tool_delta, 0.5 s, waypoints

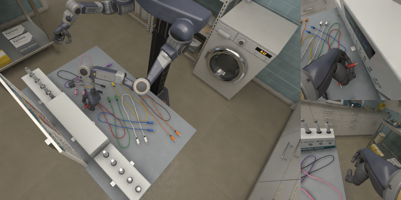R -479 855 840, 9 91 -41, -98 0 -21, 14, tips 17 26 106, 18 67 107, 6 43 74, -10 40 66, -21 39 59. L -285 940 439, -45 88 -15, -71 -25 66, 2, tips 18 -34 106, 18 -58 107, 6 -45 63, -10 -43 56, -22 -42 51. Base. Camera 982, 9 88 47, 100 -10 0

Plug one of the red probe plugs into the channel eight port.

R500500500500500500501t500500500i500500500m500500500r500500501l500500500 L500500500500500500498t500497498i502505497m500500500r500500500l500500500 B500500500
